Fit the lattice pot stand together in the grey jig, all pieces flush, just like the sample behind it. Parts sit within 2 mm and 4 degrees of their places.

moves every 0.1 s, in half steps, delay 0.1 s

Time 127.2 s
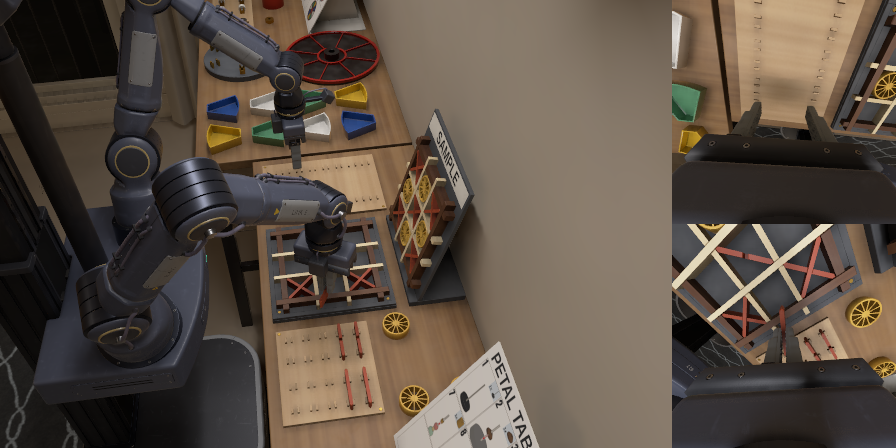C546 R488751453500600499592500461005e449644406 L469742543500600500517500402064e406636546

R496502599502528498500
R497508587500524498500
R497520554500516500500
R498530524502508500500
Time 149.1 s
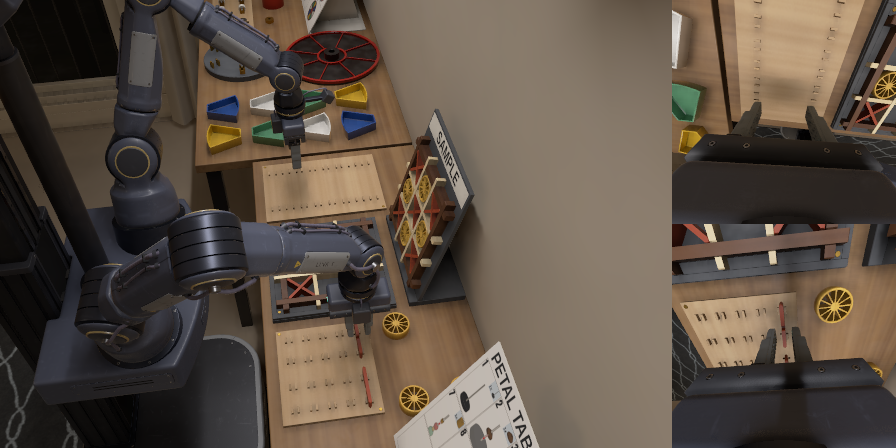C546 R504757428500600500599500513022e454652389 L469742543500600500517500402064e406636546

hold
R498512500
R496524500
R496528500
R498524498
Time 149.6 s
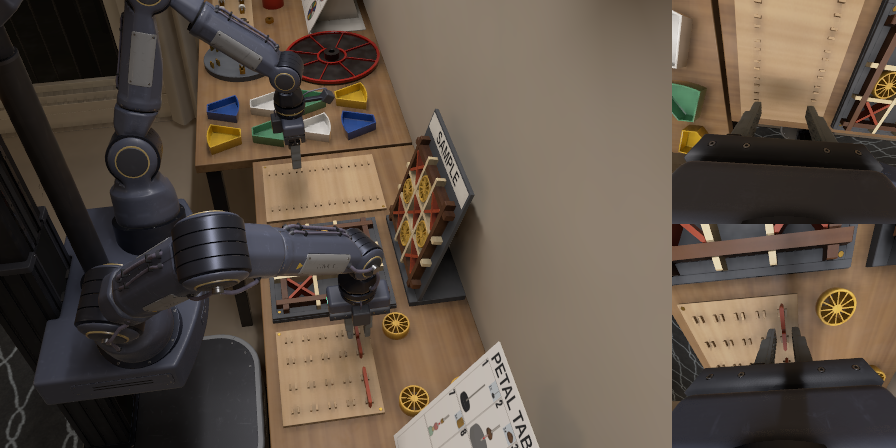C546 R503760428500600500599500513022e455653389 L469742543500600500517500402064e406636546

R498518498
R498510500
R498504500
hold
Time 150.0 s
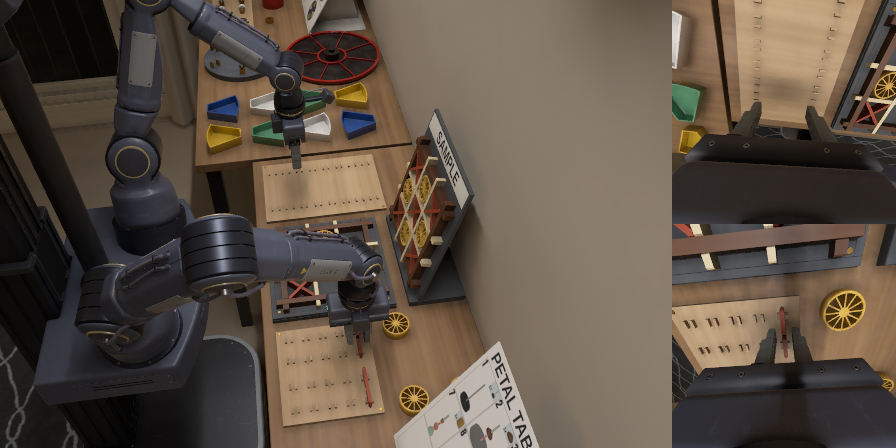C546 R503764428500600500599500513022e457655389 L469742543500600500517500402064e406636546

hold
R500498500500500500478
hold
hold
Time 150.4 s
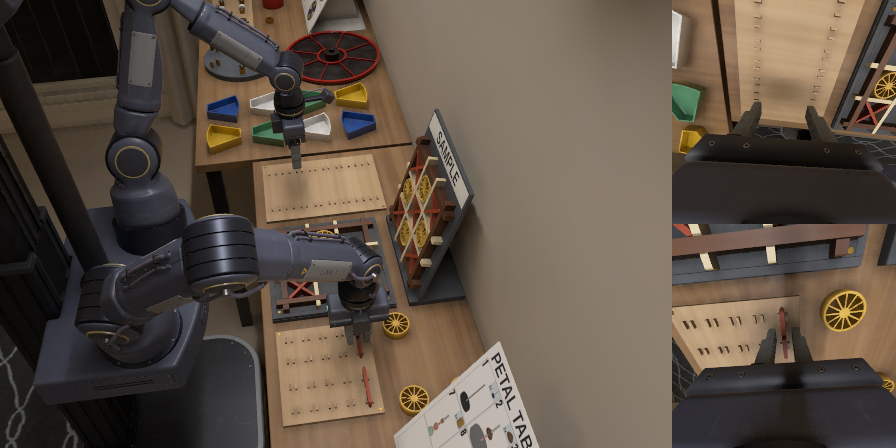C546 R503764428500600500599500513022e457655390 L469742543500600500517500402064e406636546

hold
hold
hold
hold
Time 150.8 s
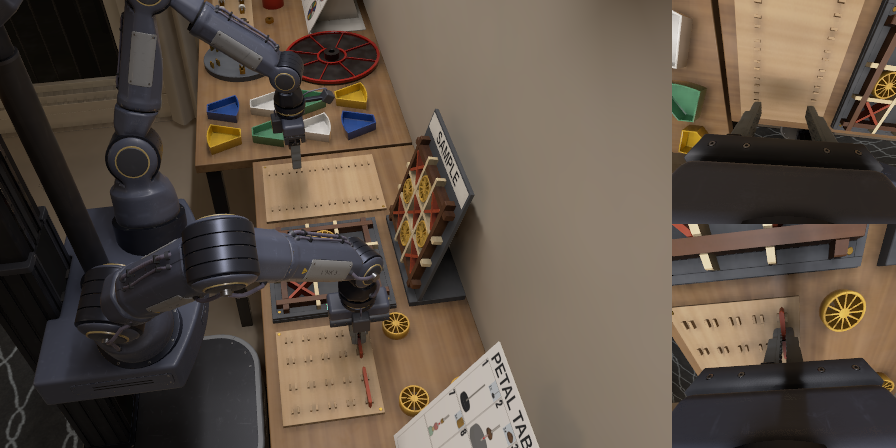C546 R503764428500600500599500513005e457655390 L469742543500600500517500402064e406636546

hold
R498496500
R498476500
R497454508500498500500
R497452536500488500500
R498460568500478500500
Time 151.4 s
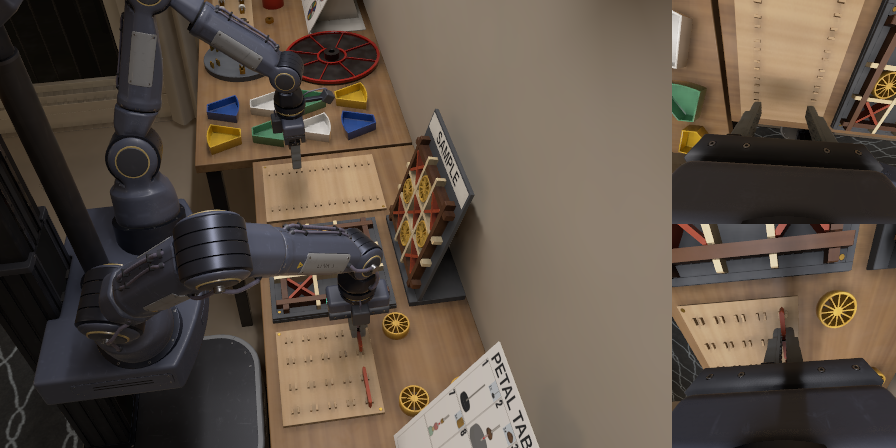C546 R503758430500600500599500515005e455653389 L469742543500600500517500402064e406636546

R498476593498470502500
R497488605500464500500
R495496609500462500500
R495496605500464500500
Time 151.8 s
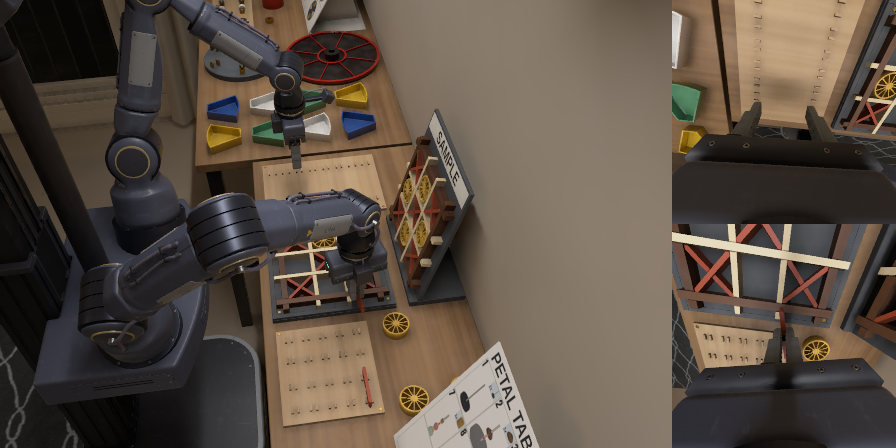C546 R503754450500600500593500538005e459654398 L469742543500600500517500402064e406636546

R495496609500464500500
R497496609502464500500
R497496609502464498500e532534566
R497496607502464498500
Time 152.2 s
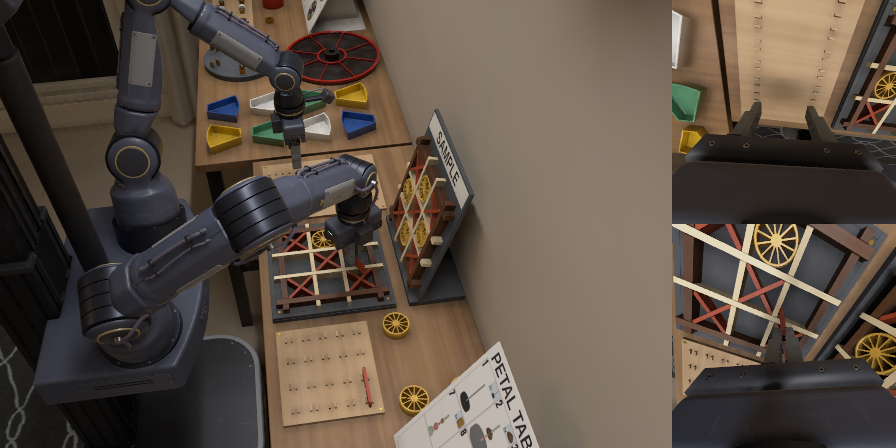C546 R502753474499600500579501561005e465659412 L469742543500600500517500402064e406636546

R497500601500468500500
R498506589500472500500
R497520558502480500500
R498530522502490498500
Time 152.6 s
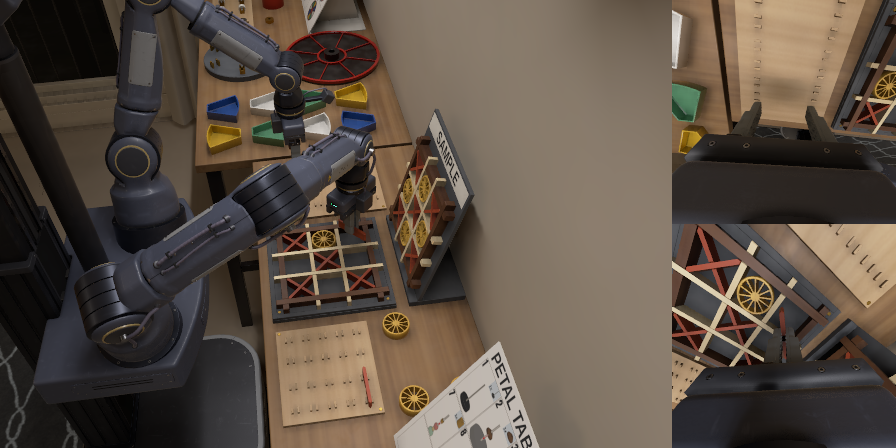C546 R501754495499600500563501578005e470667427 L469742543500600500517500402064e406636546

R498520502
R498506498
hold
hold
hold
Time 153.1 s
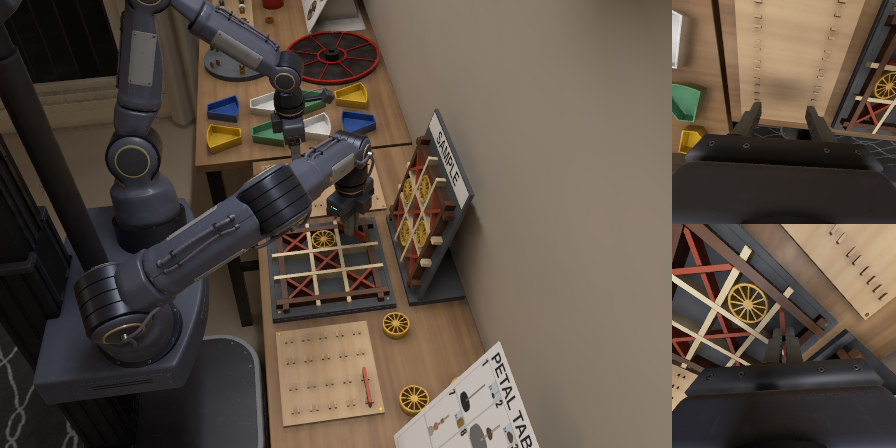C546 R501758496500600500561500580005e471669430 L469742543500600500517500402064e406636546

hold
R500498498
R500496496
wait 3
R498502498
R498504500
R498508500
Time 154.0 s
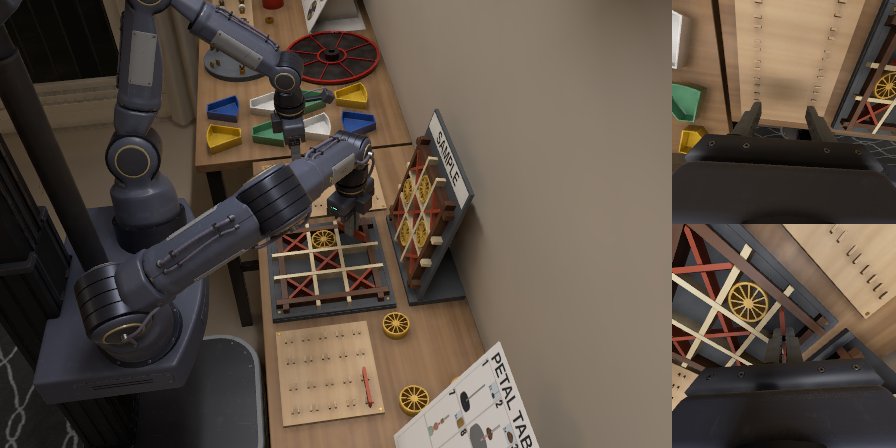C546 R501758496500600500561500580005e471669430 L469742543500600500517500402064e406636546

R500508500
R500512498
R498518498
R498520498
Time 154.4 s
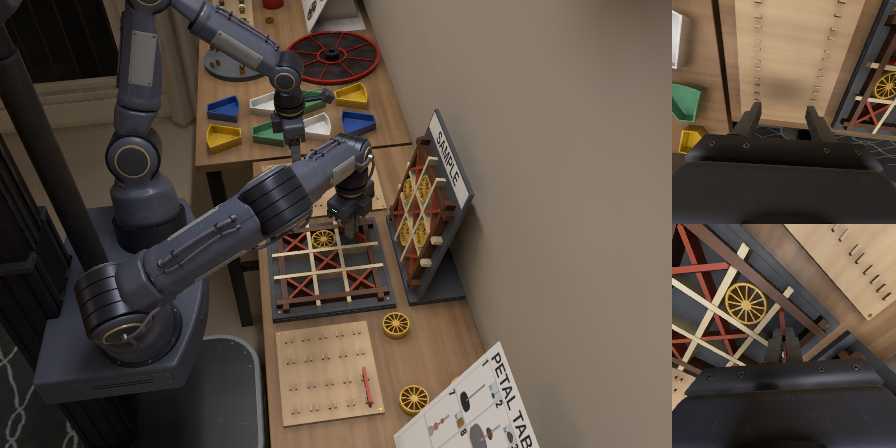C546 R501760496500600500561500580005e472670430 L469742543500600500517500402064e406636546

R498518498
R498510498
R498504498
hold
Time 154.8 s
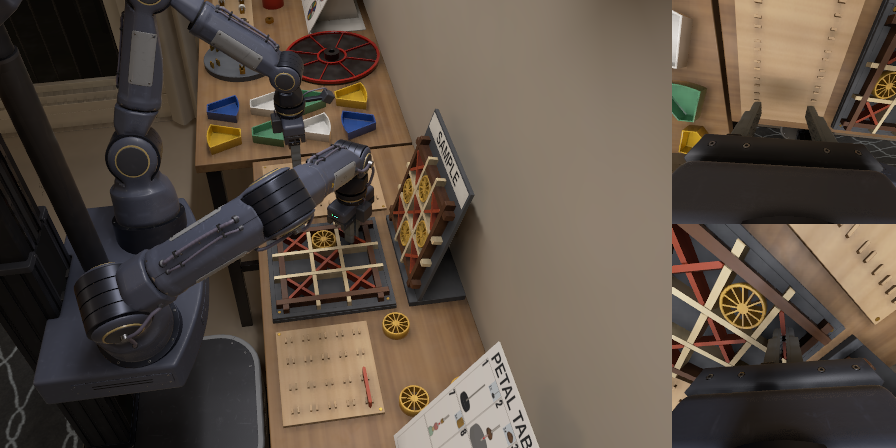C546 R501764496500600500561500580005e472672431 L469742543500600500517500402064e406636546

hold
R498502498500500500517
hold
hold
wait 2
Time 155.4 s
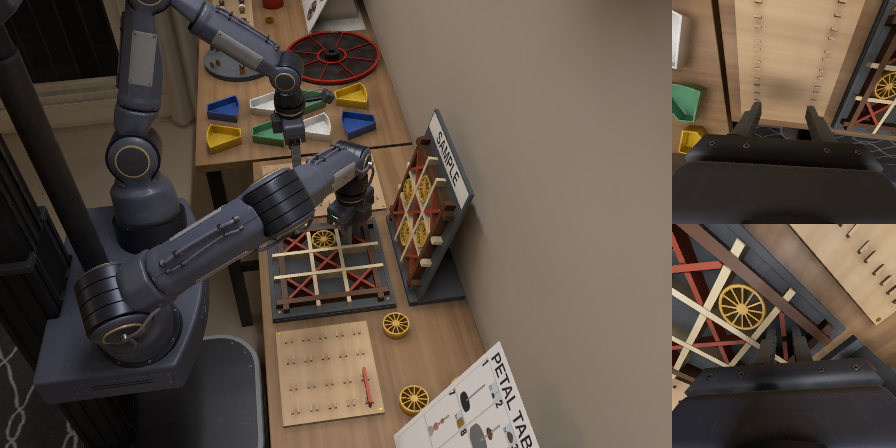C546 R501764496500600500561500580022e472672431 L469742543500600500517500402064e406636546

hold
R500486498
R500464498
R498450482500504500500
R500450454500512500500
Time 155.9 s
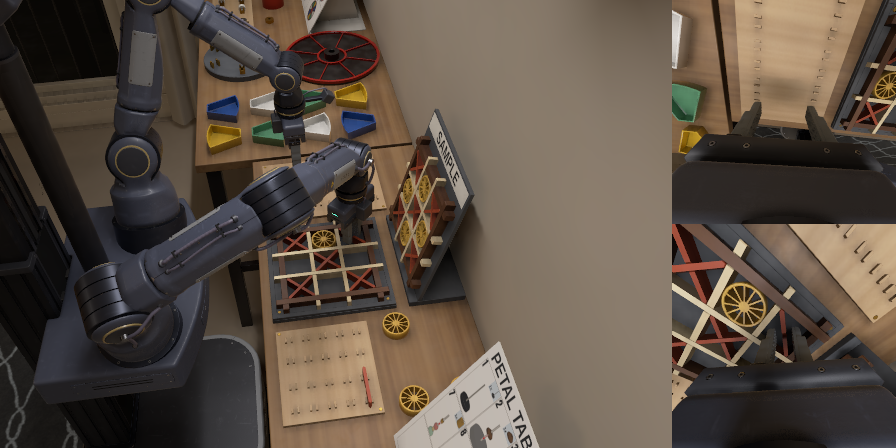C546 R501761496500600500561500579022e472671430 L469742543500600500517500402064e406636546

R502466424500518500500
R504484401500524500500
R505496391500526502500
R504500387500526502500e481478419
